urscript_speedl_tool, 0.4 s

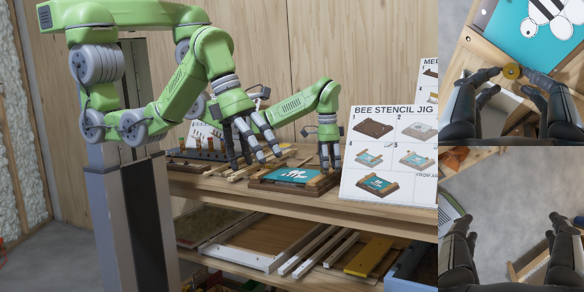R 52 215 874, 26 94 -22, 34 -30 -89, 126, tips 18 -74 147, 18 74 147, -18 74 147, -18 -74 147. L 328 393 1379, 0 100 -1, 8 1 100, 37, tips 19 27 147, 18 -26 147, -18 -26 147, -18 26 146. Base. Camera 461, -2 20 98, 100 10 0

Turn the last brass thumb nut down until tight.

speedl(in_tool([0.000, 0.000, 0.000, 0.00, 0.00, 0.00]), a=5) # right
rq_move(0) # right
set_thumb([0.000, 0.000, 0.000]) # right
set_index([0.000, 0.000, 0.000]) # right
set_middle([0.000, 0.000, 0.000]) # right
set_ring([0.000, 0.000, 0.000]) # right
speedl(in_tool([0.014, 0.032, 0.000, 0.01, -0.01, -2.06]), a=5) # left
rq_move(179) # left
set_thumb([0.000, 0.000, 0.000]) # left
set_index([0.000, 0.000, 0.000]) # left
set_middle([0.000, 0.000, 0.000]) # left
set_ring([0.000, 0.000, 0.000]) # left
set_base([0.000, 0.000, 0.000])
